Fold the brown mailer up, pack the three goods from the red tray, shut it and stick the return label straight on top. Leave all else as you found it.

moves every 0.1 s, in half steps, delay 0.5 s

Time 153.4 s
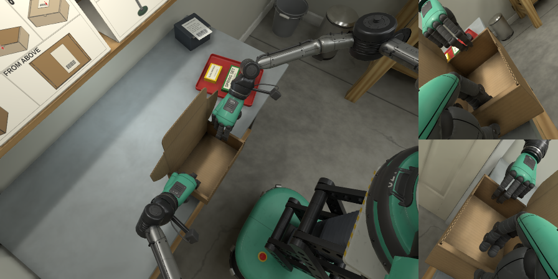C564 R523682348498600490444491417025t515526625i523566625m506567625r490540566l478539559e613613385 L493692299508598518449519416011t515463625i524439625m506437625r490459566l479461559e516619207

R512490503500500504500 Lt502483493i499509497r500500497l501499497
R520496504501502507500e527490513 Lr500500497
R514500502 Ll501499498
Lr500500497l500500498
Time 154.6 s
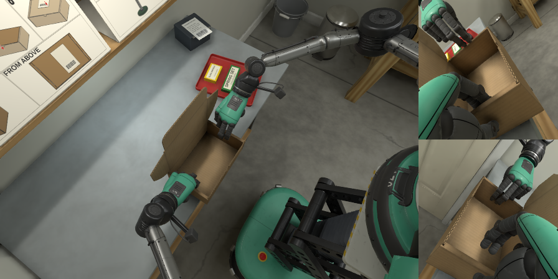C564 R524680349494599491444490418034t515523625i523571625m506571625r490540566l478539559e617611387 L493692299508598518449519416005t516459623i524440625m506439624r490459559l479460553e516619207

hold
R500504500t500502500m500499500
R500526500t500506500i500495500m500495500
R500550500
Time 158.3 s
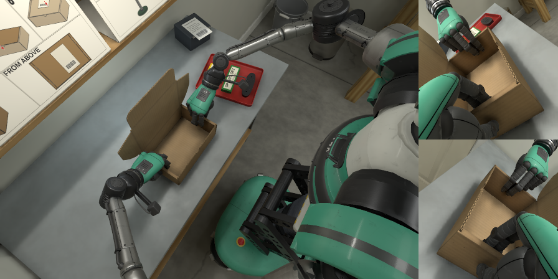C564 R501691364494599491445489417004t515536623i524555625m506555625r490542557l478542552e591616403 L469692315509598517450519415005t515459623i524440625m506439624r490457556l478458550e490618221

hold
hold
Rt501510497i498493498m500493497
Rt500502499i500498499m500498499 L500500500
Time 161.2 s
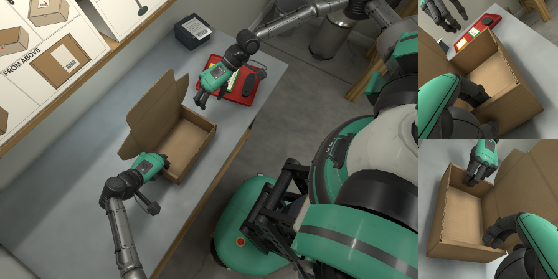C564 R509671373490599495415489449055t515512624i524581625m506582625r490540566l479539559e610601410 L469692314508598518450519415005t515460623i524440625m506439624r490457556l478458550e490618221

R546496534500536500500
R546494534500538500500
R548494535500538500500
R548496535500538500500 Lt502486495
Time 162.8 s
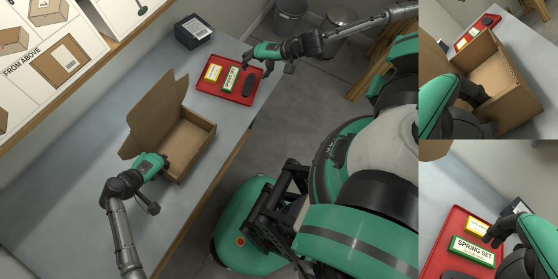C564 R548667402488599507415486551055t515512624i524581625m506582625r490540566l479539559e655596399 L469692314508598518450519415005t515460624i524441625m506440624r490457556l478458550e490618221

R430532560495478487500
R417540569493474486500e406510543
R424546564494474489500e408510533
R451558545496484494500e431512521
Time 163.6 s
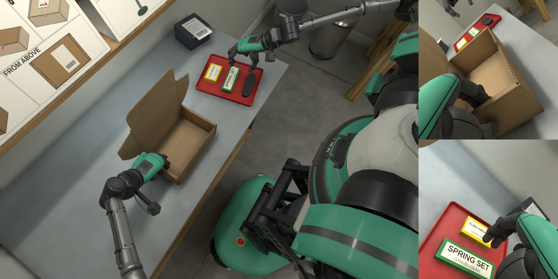C564 R536674415497600502408496540056t515511624i524582625m506582625r490540566l479539559e642598406 L469692314508598517450519415005t515460624i524441625m506440624r490457556l478458550e490618221

R500500500
R500508500500502500500t500499500i500501500m500501500
R501532503
R502552505500504500500
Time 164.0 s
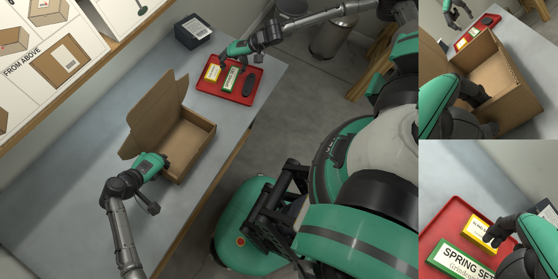C564 R531684419499600501406499534056t515511624i524582625m506582625r490540566l479539559e631601409 L469692314508598517450519415005t515460624i524441625m506440624r490457556l478458550e490618221

R503554503
R501546503
R500540500
R501534498
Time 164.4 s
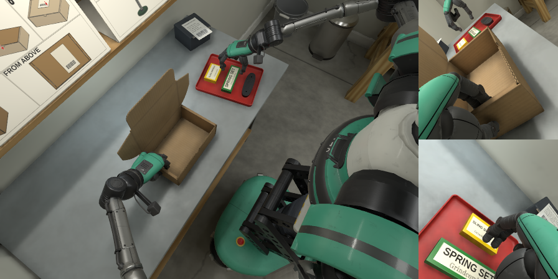C564 R531685420499600501406498535057t515511624i524583625m506583625r490540566l479539559e631601409 L469692314508598517450519415005t515460624i524441625m506440624r490457556l478458550e490618221

R501520498
hold
hold
Rm501501501
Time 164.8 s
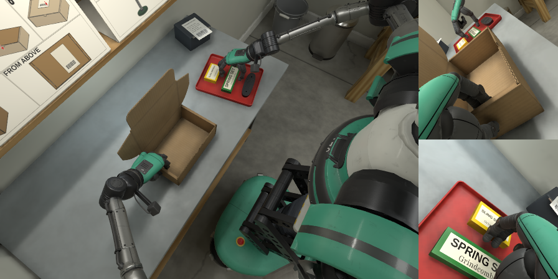C564 R531696420499600501407499536058t515511624i524583625m506583625r490540566l479539559e628605409 L469692314508598517450519415005t515460624i524441625m506440624r490457556l478458550e490618221

R503512499496500494500
R503504499m501502502
R503498499t500505500i500496500m500497501
Rt500506500i500495500m500495500
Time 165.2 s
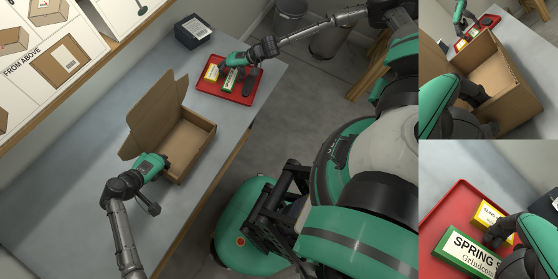C564 R531698420496600502407496536057t515511624i524583625m506583624r490540566l479539559e627607409 L470692314508598518450519415005t515460624i524441625m506440624r490457556l478458550e490618221

R501500498i500495500
Rt500504500i500495500m500495500
Rt500504500i500495500m500495500
Ri500495500m500495500
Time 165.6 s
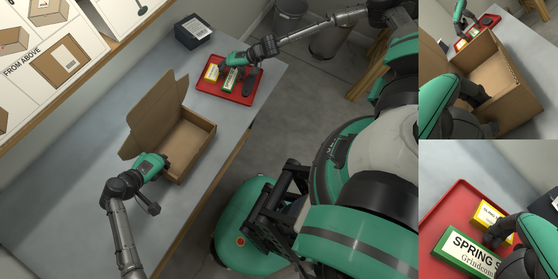C564 R531697421497600502407497536058t515511624i524583625m506583626r490540566l479539559e627606409 L470692314508598518450519415005t515460624i524441625m506440624r490457556l478458550e490618221

Rt500504500i500495500m500495500
Rt500499500i500495500m500499500
Rt500503500i500498500m500499500
Rt501509499i499497499m500497499r500501498l500501499
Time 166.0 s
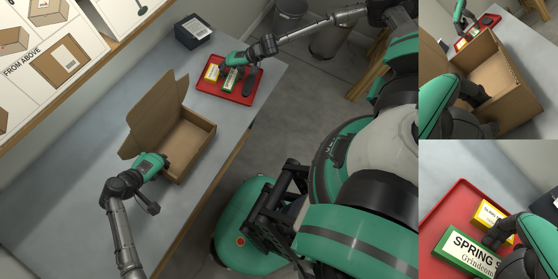C564 R531697420499600501407498536044t515517624i524576625m506576625r490540566l479539559e627606409 L469692314508598517450519415005t515460624i524441625m506440624r490457556l478458550e490618221

Rt501516498i499495499m500494498r500500497l501500497
Rt501515497r500500497l501501497
R500496500t501515497i499492498m500492498r500500497
R500486500i499491498m500491498r500500497l501501498 Lt501485494i499508497
R500468500r500500497l500500498
R500446500r500500497l500500498
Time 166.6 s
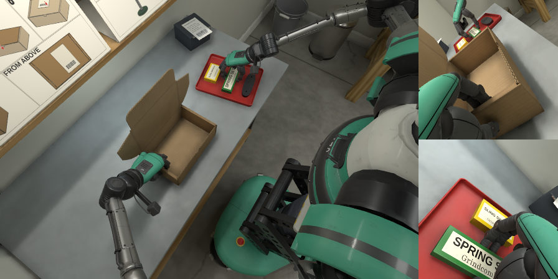C564 R531697420499600501407499536039t515518624i524572626m506573626r490540565l478539559e627606409 L469692314508598517450519415005t515460624i524441625m506440624r490457556l478458550e490618221

R500438500
R500460500m499492498r500501498l500501498
hold
R500498500
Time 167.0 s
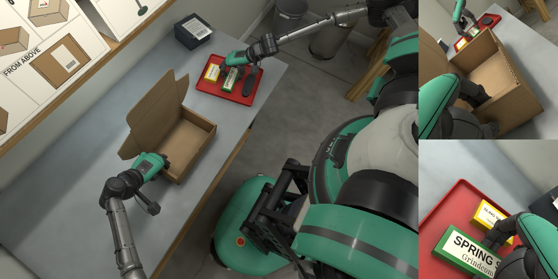C564 R531696420499600501407499536037t515520624i524572625m507572625r490540561l479540556e628606409 L469692314508598517450519415005t515460624i524441625m506440624r490457556l478458550e490618221

Rr499501498l500501499
R499486497
R497452492e509482499
R490426478500502500500r500502499l500500499e511474500
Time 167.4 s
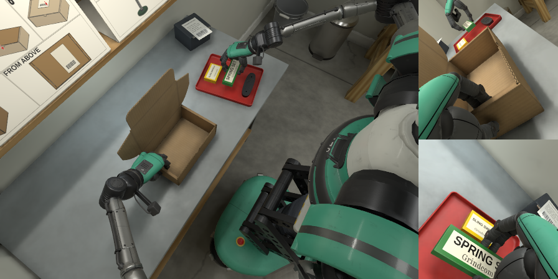C564 R531686420499600501407498537037t515520624i524572625m506572626r490540558l479540553e631602409 L469692314508598518450519415005t515460624i524441625m506440624r490457556l478458550e490618221

R476440444500510500500
R461470412501516498500
R454486398501520498500
R452490398500518500500
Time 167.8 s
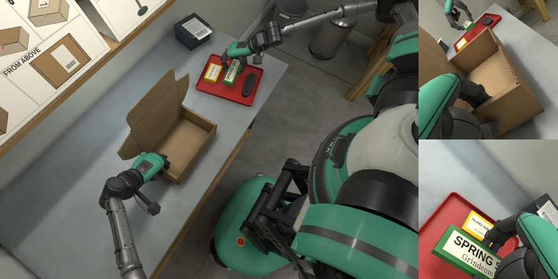C564 R531685420499600500407499536037t515520624i524572625m506572626r490542556l478541552e632602409 L469692314508598517450519415005t515460624i524441625m506440624r490457556l478458550e490618221

R453492400500516500500
R451494404500512500500e409510499
R447496409
R444498412500502500500
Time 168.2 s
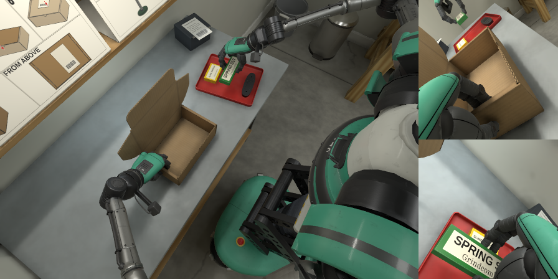C564 R526674409499600501409499542037t515520624i524572625m506572626r490543556l478541551e629599410 L470692314508598517450519415005t515460624i524440625m506440624r490457556l478458550e490618221

R446502412
R445502414e406516470
R444500416e409510464
R443500413e411510459
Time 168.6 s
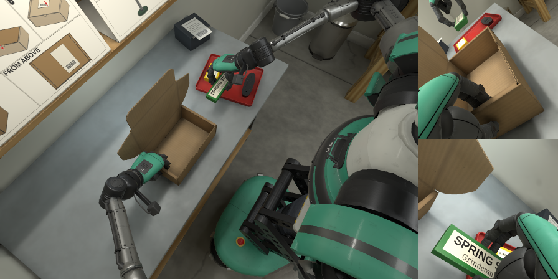C564 R516672388499600501415499553037t515520624i524572625m506572626r490543556l478541551e612602410 L469692314508598517450519415005t515460624i524441625m506440624r490457556l478458550e490618221

R443502413e416514452
R446508417e426518450
R454526429499500502500e437522448
R467546445
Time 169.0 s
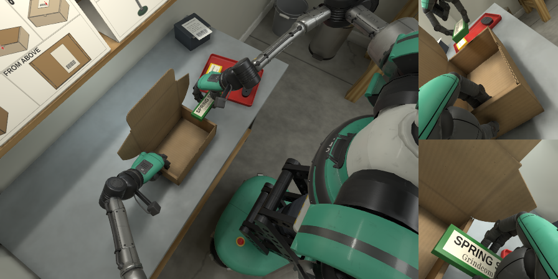C564 R504673370499600501416499554037t515520624i524572625m506572626r490543556l478541551e592606406 L469692314508598517450519415005t515460624i524441625m506440624r490457556l478458550e490618221

R483562469
R494572489
R500578500
R502572501t500515497i500493499e498530484
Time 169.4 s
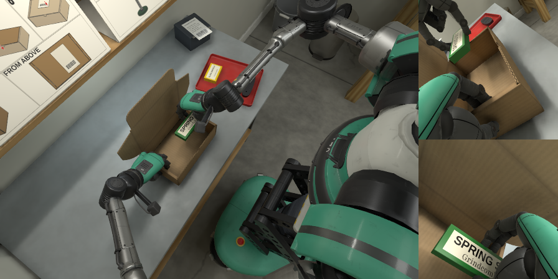C564 R491674352499600501416499554037t515520624i524572625m506572626r490543556l478541551e574609396 L469692314508598517450519415005t515460624i524440625m506440624r490457556l478458550e490618221

R500550500
R500530500
R502518501
R502512501
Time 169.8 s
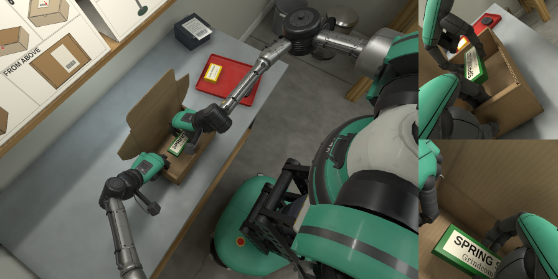C564 R486686344499600501416499554037t515520624i524572625m506572626r490543556l478541551e567616388 L469692314508598517450519415005t515460624i524441625m506440624r490457556l478458550e490618221

hold
hold
Rt500510498i499495499m500495498
Rt500502500i500499500m500499500
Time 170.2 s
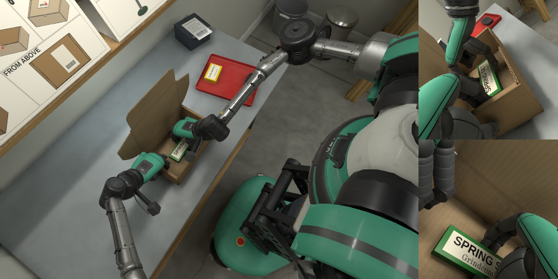C564 R486698345499600501416498553037t514520624i524572626m506572626r490543556l478541551e567621385 L469692314508598517450519415005t515460624i524440625m506440624r490457556l478458550e490618221

Rt500499500i500501500m500501500
Rt500499500i500502500m500502500
Rt500499500i500502500m500502500
Rt500498500i500503500m500502500
Rt500493500i500507500m500507500r500499502l500499501
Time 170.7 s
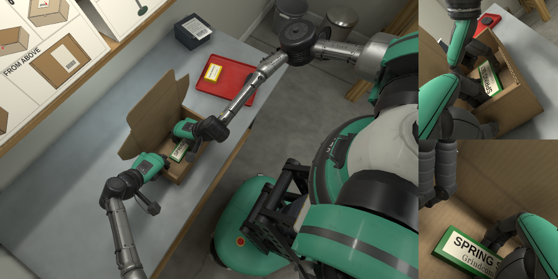C564 R486698345498600501415498553038t514519624i524571625m506572625r490543556l478541551e567621385 L469692314508598517450519415005t515460624i524441625m506440624r490457556l478458550e490618221

Rt501491500i500507500m500507500r500496504l501498505
Rt501491500r500499505l501499504
Rt501493500m500503500r500499503
R503492499m500503500r500501504l501499504 Lt502485494m499507497
R502464501
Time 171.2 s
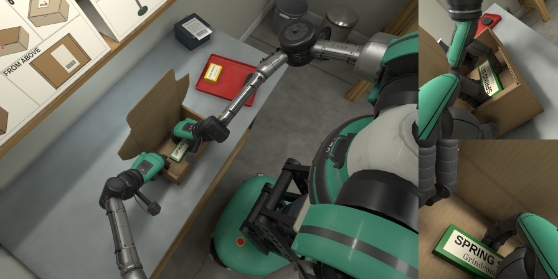C564 R486699345499600501415498553042t514518624i524574626m506574625r490543556l478541551e567622385 L469692314508598517450519415005t515460624i524441625m506440624r490457556l478458550e490618221

R499430502t500502500m500501500r500501503l500499504e499464517
R500404504t500505500m500499500r500500502e501450524
R509398515t500505500i500498500m500497500r500499503e511450531
R528416542t500504500m500498500r500499502e536456548
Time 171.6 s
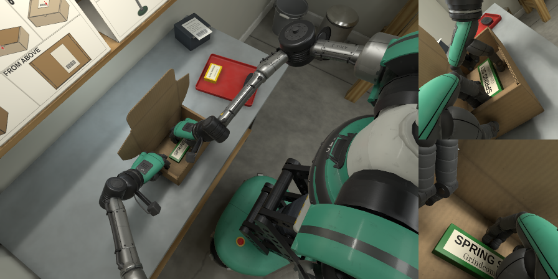C564 R486699345499600501415498553056t515509624i524581626m506580625r490541560l478540555e567622385 L469692314508598517450519415005t515460624i524441625m506440624r490457556l478458550e490618221

R543440568t500501500i500499500e559462557
R547468569t500503500i500498500m500499500
R540488560t500508500i499496500m500496500r500500498l501501498
R536500554t500501500i500501500m500499500r500499500l501500500
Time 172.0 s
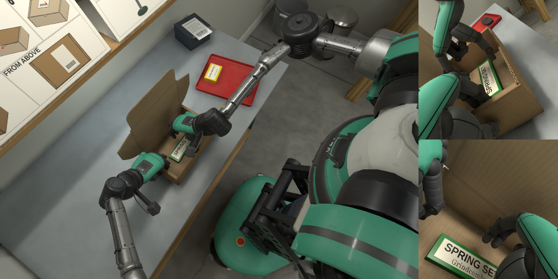C564 R486686345498600501416498554058t515509624i524581626m506583625r490541564l478539559e567615388 L469692314508598517450519415005t515460624i524441625m505440624r490457556l478458550e490618221

R536500554i500501500
R536498554i500502500r500500501l500500501e554486527
R536498554t500499500
R536498554
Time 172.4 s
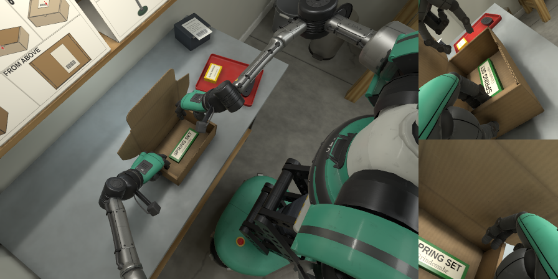C564 R494673356498600501416498554052t515513624i524579626m506580625r490540566l478539560e578608399 L469692314508598517450519415005t515460624i524441625m505440624r490457556l478458550e490618221

R536498554
R539498553
R539500553
R539500553e556484510
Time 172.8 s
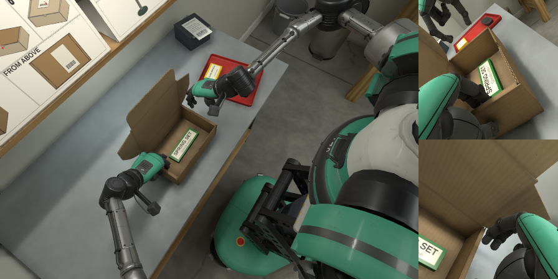C564 R502673367498600501416498554050t515514624i524579626m506579625r490540566l479539560e590606405 L469692314508598518450519415005t515460624i524440625m505440624r490457556l478458550e490618221

R539500553
R541500547501498498500
R543502542501496498500
R544502540500494500500
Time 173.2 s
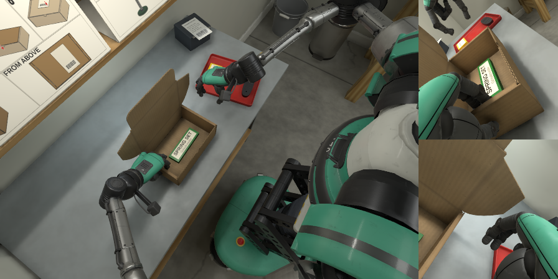C564 R510672379499600501416498554050t515514624i524579626m506579625r490540566l479539560e602604409 L469692314508598517450519415005t515460624i524440625m505440624r490457556l478458550e490618221

R546502541
R546504541500496500500
R547504537500494500500
R547504537500494500500
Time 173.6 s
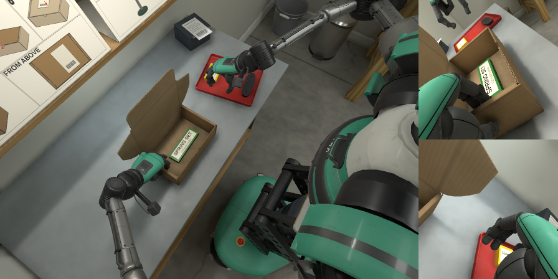C564 R518672389499600501415499553050t515514624i524579626m506579625r490540566l479539560e615602411 L469692314508598517450519415005t515460624i524440625m505440624r490457556l478458550e490618221

R547504537500494500500
R547504537500494500500
R547504537500496500500
R546504536500496500500
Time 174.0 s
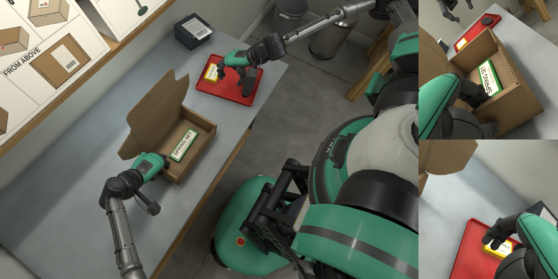C564 R528673398499600501414499550050t515514624i524579626m506579625r490540566l479539560e628601410 L469692314508598517450519415005t515460624i524440625m505440624r490457556l478458550e490618221

R544514536500494500500
R536544528
R525562519500498500500
R511542509
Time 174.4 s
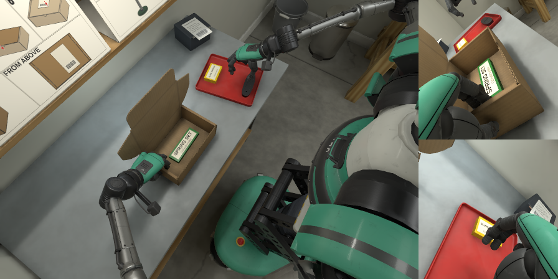C564 R538674406499600501411499546050t515514624i524579626m506579625r490540566l479539560e641599407 L469692314508598517450519415005t515460624i524440625m505440624r490457556l478458550e490618221

hold
hold
R501498498
hold
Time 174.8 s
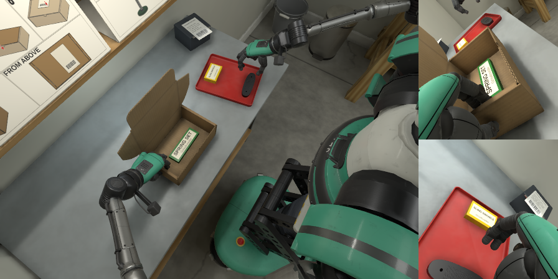C564 R547679413498600501410498543050t515514624i524579626m506579625r490540566l479539560e648598403 L469692314508598518450519415005t515460624i524440625m505440624r490457556l478458550e490618221

R501508498500496500500
R500530494500488500500 Lt502486495i498509497m500506498
R500550489500484500500
R501554492500488500500
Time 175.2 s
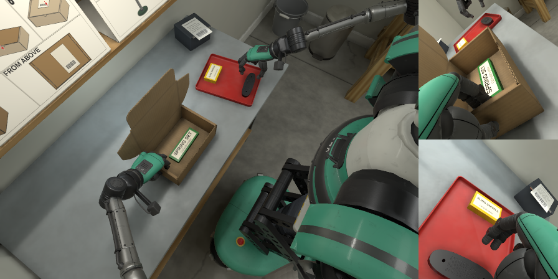C564 R549684414499600501410498543050t515514624i524579626m506579625r490540566l479539560e648599403 L469692314508598517450519415005t515460624i524440625m505440624r490457556l478458550e490618221

R497546497
R493536501
R490526504e475506509
R492514503
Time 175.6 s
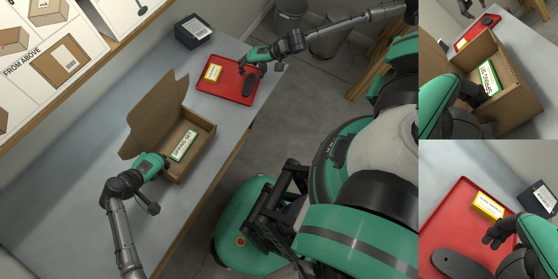C564 R549687413498600501408498539050t515514624i524579626m506579625r490540566l479539560e647599404 L469692314508598517450519415005t515460624i524440625m505440624r490457556l478458550e490618221

hold
hold
Rt500501500i500499500m500499500
Rt500505500i500495500m500495500
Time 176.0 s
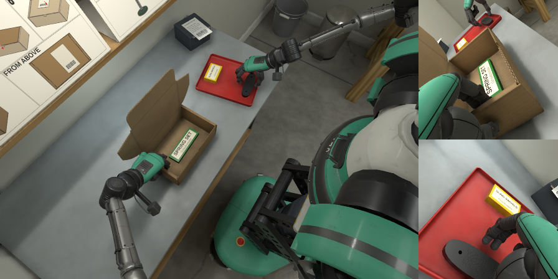C564 R548697413499600501406499534050t515514624i524579626m506579625r490540566l479539560e642602406 L469692314508598517450519415005t515460624i524441625m506440625r490457556l478458550e490618221

hold
Rt500505500i500495500m500495500
Rt500504500i500494500m500495500
Rt500504500i500494500m500495500
Rt500504500i500494500m500495500
